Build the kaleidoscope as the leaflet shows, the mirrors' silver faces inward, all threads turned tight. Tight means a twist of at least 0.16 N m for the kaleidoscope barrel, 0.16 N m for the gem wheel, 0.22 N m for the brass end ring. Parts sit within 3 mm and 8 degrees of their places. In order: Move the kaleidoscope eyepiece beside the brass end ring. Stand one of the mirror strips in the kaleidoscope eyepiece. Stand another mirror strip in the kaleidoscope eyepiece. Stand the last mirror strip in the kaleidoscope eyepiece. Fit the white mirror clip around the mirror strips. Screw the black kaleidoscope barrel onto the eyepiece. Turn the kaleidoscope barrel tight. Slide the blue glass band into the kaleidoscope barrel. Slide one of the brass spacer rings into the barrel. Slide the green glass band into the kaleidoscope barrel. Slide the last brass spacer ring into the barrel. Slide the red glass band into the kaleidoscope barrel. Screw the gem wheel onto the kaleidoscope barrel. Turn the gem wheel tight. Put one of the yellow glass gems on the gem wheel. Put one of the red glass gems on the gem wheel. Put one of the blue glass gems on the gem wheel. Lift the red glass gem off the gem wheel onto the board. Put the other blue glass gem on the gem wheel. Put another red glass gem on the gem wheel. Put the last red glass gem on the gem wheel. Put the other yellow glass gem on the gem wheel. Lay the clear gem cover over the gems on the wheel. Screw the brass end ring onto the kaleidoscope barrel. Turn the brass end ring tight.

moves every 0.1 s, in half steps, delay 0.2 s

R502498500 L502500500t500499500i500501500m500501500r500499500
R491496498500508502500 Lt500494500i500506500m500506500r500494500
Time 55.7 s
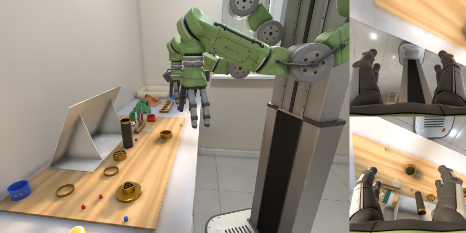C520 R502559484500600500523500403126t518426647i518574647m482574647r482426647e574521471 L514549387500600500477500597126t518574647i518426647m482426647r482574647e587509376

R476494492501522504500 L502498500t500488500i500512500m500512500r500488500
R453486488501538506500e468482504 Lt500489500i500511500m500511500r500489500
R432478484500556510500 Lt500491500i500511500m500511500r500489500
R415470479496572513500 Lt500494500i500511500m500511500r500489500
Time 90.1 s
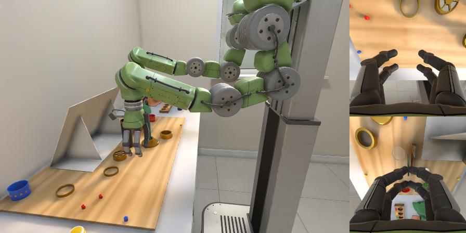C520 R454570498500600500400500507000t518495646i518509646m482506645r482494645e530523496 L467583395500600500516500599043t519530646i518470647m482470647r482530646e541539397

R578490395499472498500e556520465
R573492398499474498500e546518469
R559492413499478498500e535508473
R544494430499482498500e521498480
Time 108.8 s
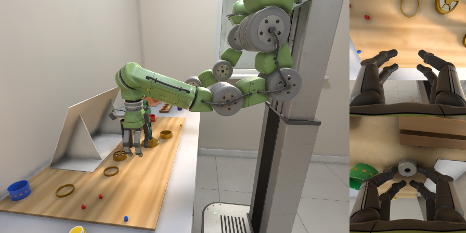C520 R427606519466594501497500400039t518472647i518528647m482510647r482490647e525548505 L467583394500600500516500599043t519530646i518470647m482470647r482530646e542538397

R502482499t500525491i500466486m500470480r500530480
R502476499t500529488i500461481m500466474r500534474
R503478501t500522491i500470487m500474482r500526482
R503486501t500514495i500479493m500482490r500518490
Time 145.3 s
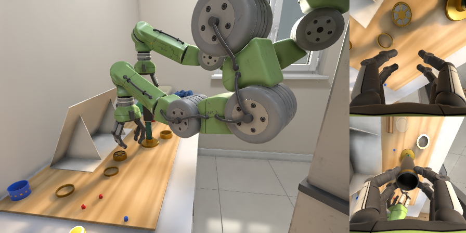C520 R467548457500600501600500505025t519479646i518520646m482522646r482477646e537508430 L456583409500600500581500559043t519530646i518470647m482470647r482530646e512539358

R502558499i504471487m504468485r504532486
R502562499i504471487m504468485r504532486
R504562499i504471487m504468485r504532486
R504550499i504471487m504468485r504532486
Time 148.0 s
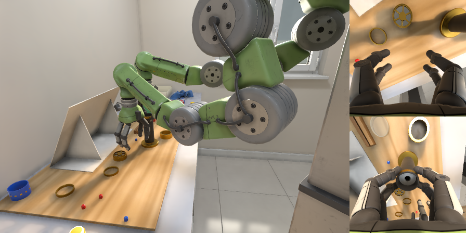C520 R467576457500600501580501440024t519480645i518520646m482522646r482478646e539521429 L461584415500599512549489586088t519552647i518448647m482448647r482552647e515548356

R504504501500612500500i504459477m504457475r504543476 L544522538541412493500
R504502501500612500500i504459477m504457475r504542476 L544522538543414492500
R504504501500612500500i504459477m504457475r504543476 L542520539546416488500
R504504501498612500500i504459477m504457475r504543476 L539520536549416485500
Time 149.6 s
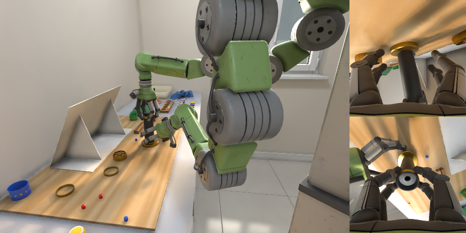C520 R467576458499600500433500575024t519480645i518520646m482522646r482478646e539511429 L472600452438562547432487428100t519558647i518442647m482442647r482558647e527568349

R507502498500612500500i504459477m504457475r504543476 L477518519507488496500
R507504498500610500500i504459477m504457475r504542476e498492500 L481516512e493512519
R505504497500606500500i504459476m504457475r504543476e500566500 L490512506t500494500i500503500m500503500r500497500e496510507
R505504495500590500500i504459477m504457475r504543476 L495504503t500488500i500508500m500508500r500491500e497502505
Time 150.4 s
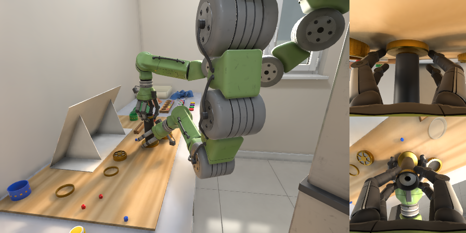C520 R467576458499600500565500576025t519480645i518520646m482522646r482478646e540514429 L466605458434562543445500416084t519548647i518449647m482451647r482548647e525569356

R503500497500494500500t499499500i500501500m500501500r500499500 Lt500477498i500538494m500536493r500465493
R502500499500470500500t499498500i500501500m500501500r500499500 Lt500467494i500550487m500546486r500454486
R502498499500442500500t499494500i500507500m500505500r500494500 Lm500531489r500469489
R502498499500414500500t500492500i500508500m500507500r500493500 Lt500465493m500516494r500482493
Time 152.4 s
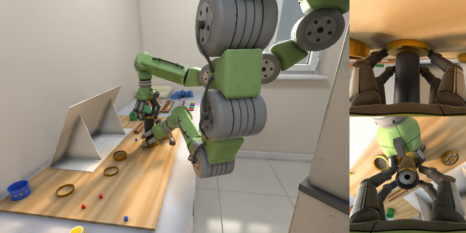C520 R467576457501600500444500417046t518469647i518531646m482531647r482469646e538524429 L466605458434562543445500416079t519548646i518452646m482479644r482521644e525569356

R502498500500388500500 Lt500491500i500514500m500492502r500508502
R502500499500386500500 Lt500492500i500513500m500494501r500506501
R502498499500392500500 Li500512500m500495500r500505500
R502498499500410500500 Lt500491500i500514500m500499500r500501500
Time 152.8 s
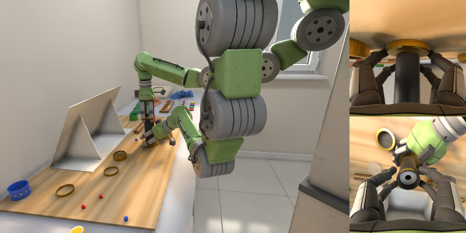C520 R467576457501600500526500403046t518469647i518531646m482531647r482469646e538526429 L466605458434562543445500416080t519548647i518452646m482469646r482530646e525569356

R502498500500432502500t500504500i500497500m500497500r500503500 Lt500487500i500519499m500506499r500494499
R504500499500464500500t500506500i500495500m500495500r500504500 Lt500483499i500526498m500512498r500488498
R504500499t500506500m500495500r500504500 Lt500480498i500529496m500514497r500486497
R502500499t500506500i500495500m500495500r500504500 Lt500483498i500526497m500506498r500494498
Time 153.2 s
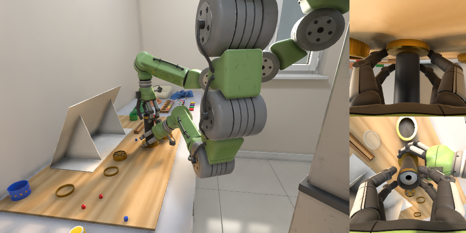C520 R467576457500600500576500435042t518472647i518530646m482530647r482470646e538527429 L466605458434562543445500416080t519548647i518452646m482469646r482530646e525569356

Rt500506500i500495500m500495500r500504500 Lt500486499i500521498m500497500r500503500
Rt500503500i500501500m500499500r500504500 Lt500489500i500518499m500492502r500508502
Rt500500499i500501500m500501500r500504500 Lt500490500i500515499m500491502r500509502
Rr500504500 Lt500491500i500513500m500492502r500508502
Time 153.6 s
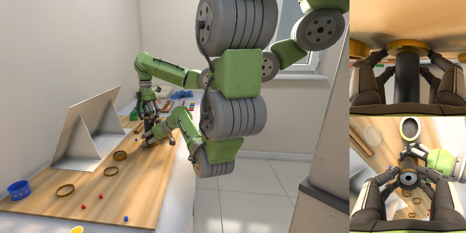C520 R467576457501600501577500436032t518478647i518526647m482526647r482475646e538527429 L466605458434562544445500416080t519548646i518452646m482476644r482523644e525569356

Rr500504501 Lt500492500i501512500m500494501r500506501
Rt500502500i500498500m500498500r500501500 Lm500495500r500505500
Rt500514495i500479493m500479493r500518493 Lt500490500i501516500m500501500r500499500
R502500499500516502500t500526488i500463483m500463483r500534482 Lt500486499i501521498m500508498r500492498
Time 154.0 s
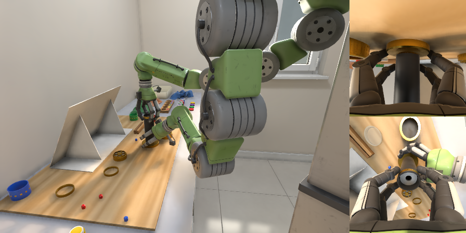C520 R467576457501600501577500436034t518477646i518527647m482527647r482478647e538527429 L466605458434562543445500416080t519548646i518452646m482467646r482532646e525569356

R502502500500542502500t500532483i500456475m500456475r500542474 Lt500481499i501528497m500515497r500485497
R502500500500572500500t500531484i500458477m500458477r500541476 Lt500480498i501529496m500513497r500487497
R502500499500596500500t499529485e498498501 Lt500484499i501524498m500503500r500497500e500498502
R502500499500608500500t498528486 Lt500487500i501520499m500494502r500506502
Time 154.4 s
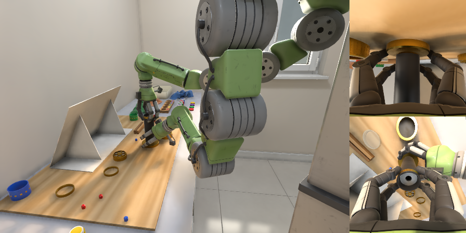C520 R467577457500600500561500421027t520481645i518524645m482523645r482481645e538526429 L466605458434562543445500416079t519548646i518452646m482476644r482523644e525569356

R502500499500610500500 Lt500489500i501517499m500491502r500509502
R500500498500612500500 Lt500490500i501515500m500491502r500509502
R500500498500612500500 Lt500491500i501513500m500493501r500507501
R500500498500610500500e500496502 Lt500492500i501512500m500494501r500506501e500498502
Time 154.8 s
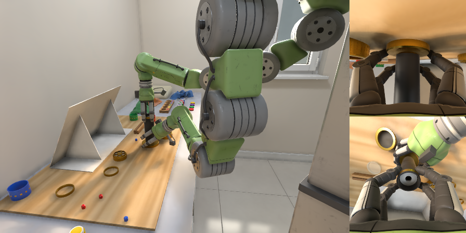C520 R468577458501600500486500401026t520481645i518523645m482523645r482481645e538525429 L466605458434562543445500416080t519548647i518452646m482472646r482527646e525569356

R500500498500612500500 Li500511500r500504500
R500500498500612500500 Lt500488499i500517499m500503499r500497499
R500500498500612500500 Lt500484499i500523498m500510498r500490498
R500500498500612500500 Lt500479498i500530496m500517496r500483496
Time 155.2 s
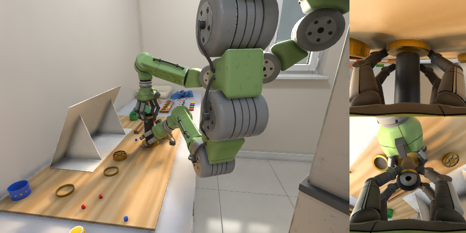C520 R468577457501600499417500445026t520481645i518523645m482523645r482481645e538524429 L466605458434562543445500416080t519548647i518452646m482466647r482534646e525568356

R500500500502610500500 Lt500480498i500528496m500511497r500489497
R500500500502610500500e502496500 Lt500484499i500523498m500501500r500499500
R500500498500612502500 Lt500487500i500519499m500492502r500508502
R500500500500612502500 Lt500489499i500516499m500491502r500510502
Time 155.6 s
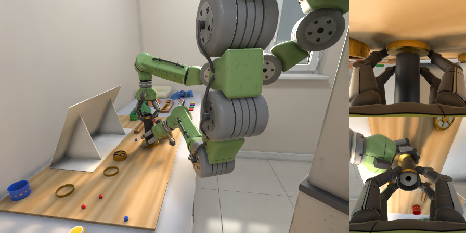C520 R468577457501600500403501524026t520481645i518523645m482523645r482481645e539522429 L466605458434561544445500417079t519548646i518452646m482479643r482520643e525569356

R500500500500612500500 Lt500490500i500514500m500491502r500509502
R500500500500612500500 Lt500491500i500513500m500493501r500507501
R500500500502612500500e502494499 Lt500492500i500512500m500494501e500498502
R502500500502610500500 Lt500491500i500514500m500499500r500501500
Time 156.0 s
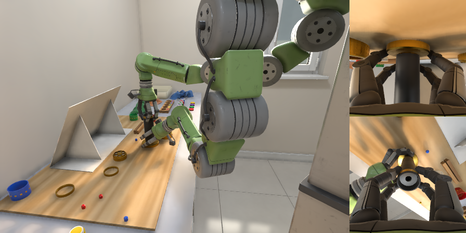C520 R467577457500600499454501589026t520481645i518523645m482523645r482481645e539518429 L466605458434562544445500417080t518548646i518452646m482469646r482530646e525569356

R502500500501610502500i501459478m501459478r501540476 Lt500487500i500520499m500506499r500494499
R501500502501600502500i501459478m501459478r501540476 Lt500482499i500526498m500512498r500488498
R501500502500580500500t498527487i501460480m501461480r501539478 Lt500481498i500528496m500513497r500487497
R501498502500552500500t499514495i501479493m501479493r501520492 Lt500484499i500525498m500505499r500495499
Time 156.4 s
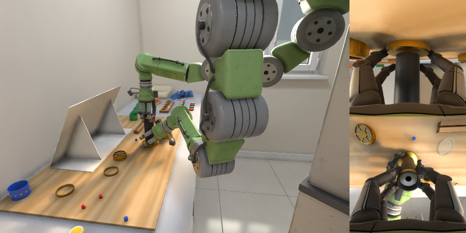C520 R467577457499600500534500594026t520481645i518523645m482523645r482481645e540516429 L466605458434562544445500417080t518548647i518452646m482470646r482530646e525568356

R501496502500522500500t500499500i500499500m500499500r500501500 Lt500487500i500520499m500496501r500504501
R502496500i500501500m500501500r500499500 Lt500489500i500517499m500492502r500508502
R502496500t500499500i500501500m500501500 Lt500491500i500515500m500491502r500509502
R502496500502482500500t500499500i500501500m500501500r500500499 Lt500492500i500513500m500493501r500507501
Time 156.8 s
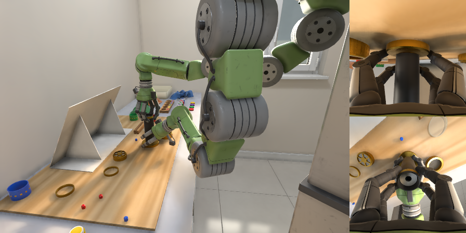C520 R467577457500600500562500579030t520479646i518524646m482524646r482479646e539514429 L466605458434562544445500417080t518548647i518452646m482475645r482524645e525569356

R502496500501456502500t500498500i500503500m500502500r500498500 Li500512500m500494501r500506501
R504498501500428502500t499492500i500507500m500506500r500493500e500518502 Li500513500m500497500r500503500e500498502
R504498501500402500500i500506500m500507500r500492500 Lt501487499i500519499m500504499r500496499
R504500501500390500500i500502500m500505500r500493500 Lt501483499i500525498m500511498r500489498
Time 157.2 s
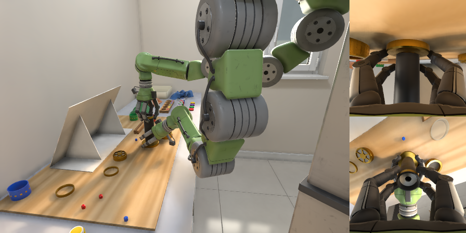C520 R467576457499600500543500590034t520477646i518527646m482527646r482475646e540516429 L466605458434562544445501417080t518548647i518452647m482466647r482533646e525568356

R502498499500386500500m500501500r500497500 Lt500479498i500530496m500516496r500485496
R502498499500386500500t499499501r500500501 Lt500484499i500524498m500506499r500495499
R502498499500388500500i500500501 Lt500490499i500516499m500493501r500507501
R504498499500388500500m500499500r500501500 Lt500494500i500509500m500484503r500516503
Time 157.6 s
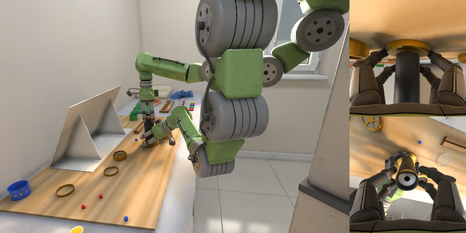C520 R467576457499600500463500593045t519470646i518531646m482532646r482468646e539519429 L466605458434562544445500417079t518548647i518452647m482478644r482521644e525568356

R502498499500386500500 Lt500495500m500486502
R502498500500386500500 Lt500494500
R502500499500388500500 Lt500490500i500515500m500502500r500497500
R504500499500388500500 Lt500484499i500524498m500513498r500487498
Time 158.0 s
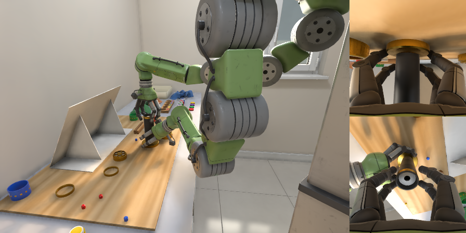C520 R467576457500600499405500533046t518469647i518531647m482531646r482469646e539521429 L466605458434562544445501417081t518548647i518452646m482464647r482535646e525568356

R502498499500386500500 Lt500475497i500536494m500525494r500476494
R502498500500386500500 Lt500471496i500542491m500526492r500475492
R504498499500386500500 Lt500477497i500534494m500510497r500490497
R504498499500388500500 Lt500482499i500527497m500496502r500504502
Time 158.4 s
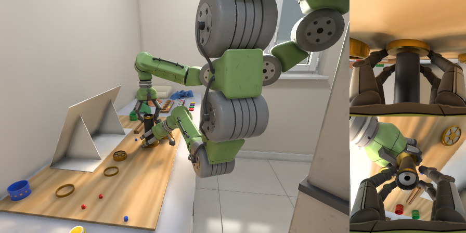C520 R467576457500600500414500450046t518469647i518531647m482531646r482469646e538523429 L466605458434562544445501417079t518547647i518452646m482480643r482519643e525568356

R502498499500388500500 Lt500490500i500516500m500485504r500515504
R502498499500386500500 Lt500495500i500509500m500481503r500519503
R502498499500386500500
R502500499500388500500 Lm500493500r500507500
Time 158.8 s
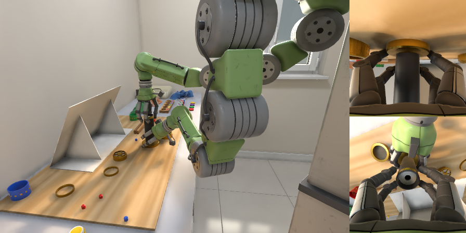C520 R467576457501600500481500402046t518469647i518531647m482531646r482469646e538525429 L466605458434562544445501416080t518548647i518452647m482473646r482526646e525568356

R504500501500388500500 Lt500491500i500515500m500503500r500497500
R504498501500398500500 Lt500484499i500524498m500513498r500487498
R502498499500420500500t500501500i500499500 Lt500475497i500536494m500525494r500476494
R502500499500450500500t500505500i500494500m500496501r500505501 Lt500471496i500541491m500526492r500475492
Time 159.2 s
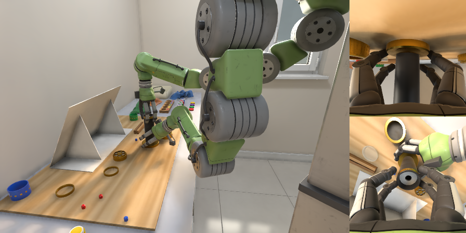C520 R467577457501600500561500421046t518469647i518531647m482531646r482469646e538527429 L466605458434562544445501416080t518548647i518452646m482465647r482534646e525568356

R502500499500478502500t500505500r500505501 Lt500477497i500533494m500510497r500490497
Rt500505500i500494500m500495500r500505500 Lt500482499i500527497m500496502r500504502
Rt500505500i500499500m500494500r500506500 Lt500491500i500515500m500485504r500516504
Rt500505500m500494500r500506500 Lt500495500i500509500m500481503r500519503
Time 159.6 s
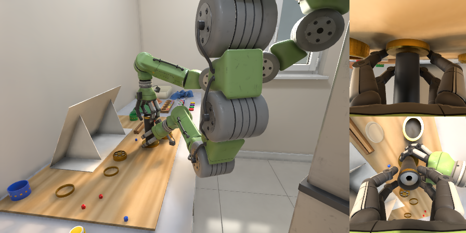C520 R467577457500600500583500444037t518474647i518527647m482528647r482473647e538527429 L466605458435562544445501417078t518547646i518452646m482481643r482518643e525568356

Rt500505500m500499500r500506500 Lr500514502
Rt500500499r500506499
Rt500507497i500488496m500488496r500511496 Lt500490500i500515500m500503500r500497500
Rt500520492i500470489m500469488r500527488 Lt500484499i500524498m500514498r500487498
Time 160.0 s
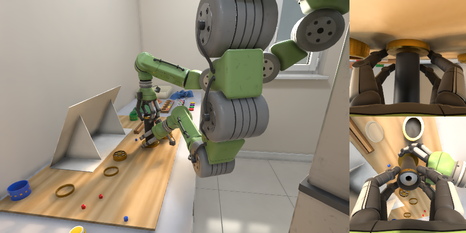C520 R467577457500600500582500443033t518478647i518527647m482527647r482478647e538527429 L466605458434562544445501416080t518548647i518452646m482463647r482536647e525568356

R504500499500516500500t500530486i500457478m500456477r500540477 Lt500475497i500536494m500525494r500475494
R502500500500544500500t500532484i500455476m500454474r500543474 Lt500472496i500541492m500525492r500475492
R502500500500574500500 Lt501478497i499533495m500508497r500491497
R502500499500596500500t499530484 Lt501483498i499526497m500495501r500505501
